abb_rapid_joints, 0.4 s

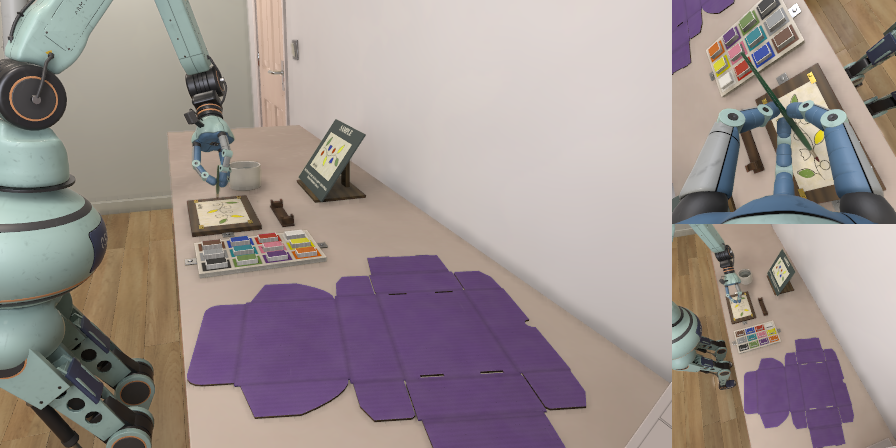R joints -29 26 126 -48 57 -49, 321 29 102, 1 -66 -75, -48 66 -58, 10, tips 0 -13 146, 10 6 145, -11 7 146. Torso joints 278. Base. Camera 237 -1127 418, 28 89 -35, 96 -30 0
MoveAbsJ [-29.4,25.7,126.0,-48.3,56.7,-48.8], vmax, fine, tool0;
g_MoveTo 9.6;
Set_thumb [0.0,-13.2,146.4];
Set_index [10.3,5.8,145.3];
Set_middle [-11.5,6.7,146.5];
Set_torso [278.0];
Set_base [0.0,0.0,0.0];

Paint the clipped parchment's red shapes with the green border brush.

MoveAbsJ [-31.1,28.0,125.1,-47.5,56.2,-47.2], vmax, fine, tool0;
g_MoveTo 0.0;
Set_thumb [0.0,-12.0,145.8];
Set_index [6.0,3.4,143.0];
Set_middle [-9.4,7.5,145.9];
Set_base [0.0,-0.2,0.0];
